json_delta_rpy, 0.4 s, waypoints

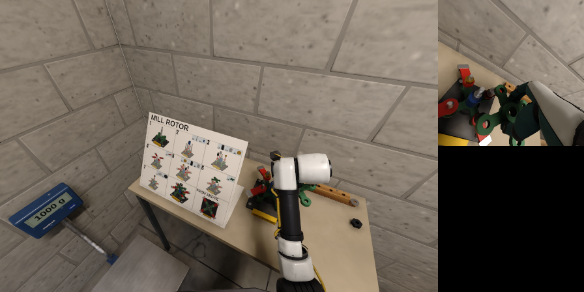R 442 -306 179, -2 -1 -100, 78 -63 -1, 41, tips 15 20 124, 23 75 125, 7 76 125, -11 43 56, -22 42 51. Base. Camera 78 -7 696, 76 -3 -65, -4 -100 0

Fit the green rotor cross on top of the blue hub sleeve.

{"arm": {"position": {"x": 63.2, "y": 57.2, "z": 25.8}, "rotation": {"roll": -0.1, "pitch": 0.1, "yaw": 8.9}, "grip": 0.27, "thumb": {"thumb_x": 2.7, "thumb_y": 29.8, "thumb_z": -9.1}, "index": {"index_x": -0.9, "index_y": -14.7, "index_z": -3.0}, "middle": {"middle_x": -2.0, "middle_y": -16.5, "middle_z": -5.5}, "ring": {"ring_x": 0.2, "ring_y": -0.1, "ring_z": 0.2}, "little": {"little_x": 0.5, "little_y": 0.0, "little_z": -0.2}}}
